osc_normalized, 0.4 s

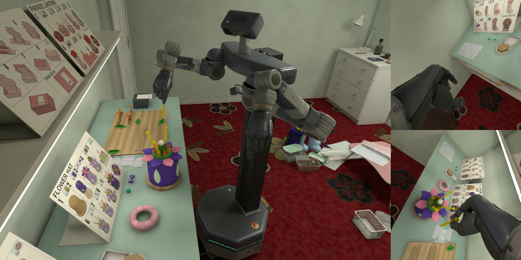R 456 21 1211, 11 -19 -98, 55 83 -10, 0, tips 15 38 124, 16 54 125, 7 45 64, -10 42 58, -21 41 52. L 302 520 1219, 0 0 -100, -64 -77 0, 26, tips 15 -18 125, 15 -75 126, 6 -44 74, -10 -40 66, -22 -39 60. Base. Camera 736 1095 1730, -32 -79 -53, -93 38 0

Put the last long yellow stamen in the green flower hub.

[-0.080, 0.671, -0.123, -0.042, -0.032, 0.436, 1.00, 0.000, 0.000, 0.000, 0.000, 0.000, 0.000, 0.000, 0.000, 0.000, 0.000, 0.000, 0.000, 0.000, 0.000, 0.000, -0.001, 0.002, -0.001, 0.000, 0.000, 0.000, 0.45, 0.000, 0.000, 0.000, 0.000, 0.000, 0.000, 0.000, 0.000, 0.000, 0.000, 0.000, 0.000, 0.000, 0.000, 0.000, 0.000, 0.000, 0.000]
